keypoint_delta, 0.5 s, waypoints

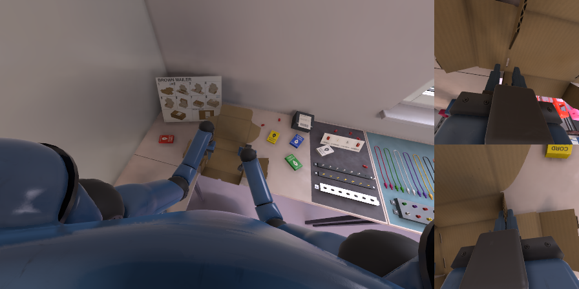R 177 810 429, 15 82 55, 96 0 -26, 6. L -64 815 398, -6 98 -21, 96 0 -27, 28. Base. Camera 872, 0 86 51, 100 0 0

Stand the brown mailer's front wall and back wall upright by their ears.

R500501500507499499494499503 L529500606471498499525498484 B500500500
